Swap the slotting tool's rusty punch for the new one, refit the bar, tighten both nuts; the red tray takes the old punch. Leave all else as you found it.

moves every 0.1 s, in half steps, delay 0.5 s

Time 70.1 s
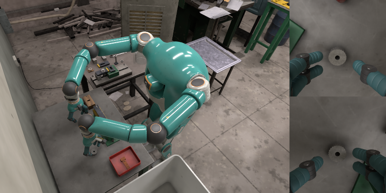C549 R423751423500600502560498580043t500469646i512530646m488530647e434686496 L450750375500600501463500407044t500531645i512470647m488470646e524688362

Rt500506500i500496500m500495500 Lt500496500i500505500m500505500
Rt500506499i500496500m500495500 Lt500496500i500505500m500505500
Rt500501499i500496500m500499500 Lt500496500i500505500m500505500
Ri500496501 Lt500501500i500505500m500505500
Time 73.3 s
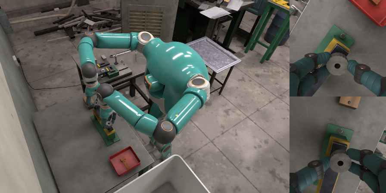C549 R449723430500600501560499580022t500482645i512520646m488521646e433672503 L469722397500600501463500407021t500521644i512482646m488482646e531675356

R494510498 L500508500
R496512499 L500510500
R498512499 L500510500
R500512500 L500512500
R500512500 L500510500
hold
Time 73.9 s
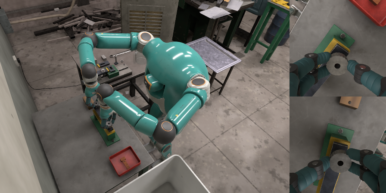C549 R448724430500600501560499580022t500482645i512520646m488521646e433673502 L469724397500600500463500407021t500521644i512482646m488482646e531676356

L500502500
hold
hold
R497502501500540500500t500530484i500476490m500474490e502492501 L500502500500540500500t500470485i500524489m500524489
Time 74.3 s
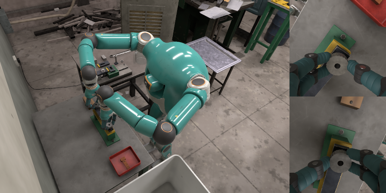C549 R448727429500600501560499580022t500482645i512520646m488521646e433674502 L469726398500600500463500407021t500521644i512482646m488482646e531677356

R497502501502580501500t500532482i500474488m500472488 L500502500500582500500t500467483i500526488m500526488
R497500501501596503500t500533481 L500500500498596499500m500527488
R499500502499598502500i500473488 L500500500498596499500i500526488
R499500502499598502500e500488506 L500500500500598500500
R499500502500592500500t500525488i500480492m500478492 L500500500500592500500t500474488i500520491m500520491
R500498500500566500500t500509497i500493498m500492498 L500500500499568502500t500491497i500507498m500507498
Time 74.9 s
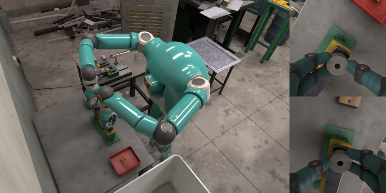C549 R448727430500600502575499567021t500482645i512520646m488521646e433673502 L469726398500600501445500417021t500521644i512483646m488482646e531677356

R503498499500538500500t500499500i500501500m500501500 L500500500499540502500t500501500i500499500m500499500
R510498497499518502500t500498500i500502500m500502500 L507500498500518500500t500502500i500498500m500498500
R518498496t500498500i500503500m500503500 L514500503t500503500i500497500m500497500
R534498513t500498499i500505500m500505500 L523502524t500502500i500496500m500496500
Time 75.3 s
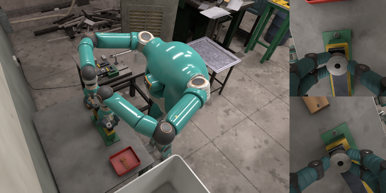C549 R448727430500600502600500500021t500483645i512520646m488521646e433671503 L469726398500600501403500475021t500521644i512483646m488483646e531678356

R539498532t500497499i500503500m500503500 L524502543t500500499
R500500545 L486500544
R453500540i500501501 L443498526
R448502497e500496506 L451500484t500499500i500497500m500497500
